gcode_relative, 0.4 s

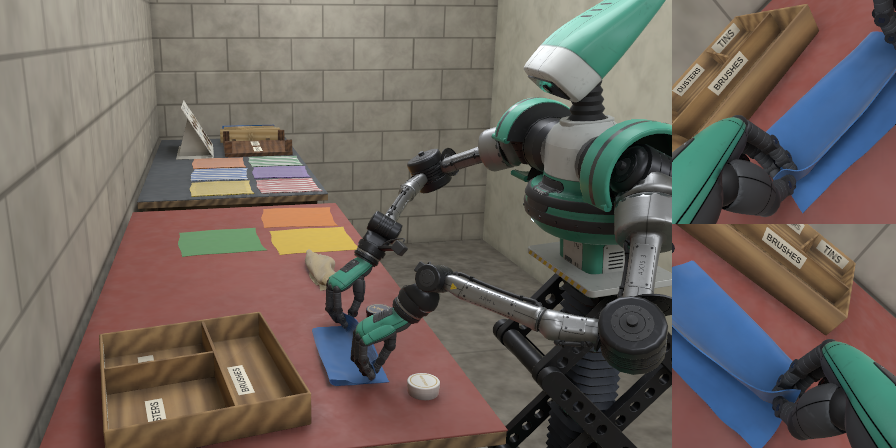R 498 -91 29, -2 10 -99, 97 26 0, 0, tips 16 47 121, 21 58 126, 4 55 124, -13 52 122, -27 53 109. L 486 124 28, -1 -6 -100, -97 26 -1, 0, tips 15 -45 122, 22 -57 125, 4 -54 124, -12 -51 122, -27 -52 109. Base. Camera 741 1238 641, -15 -95 -28, -99 16 0

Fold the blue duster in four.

T1 G91 G1 X-1.7 Y0.0 Z-6.9
T2 G91 G1 X-1.6 Y-0.4 Z-8.0
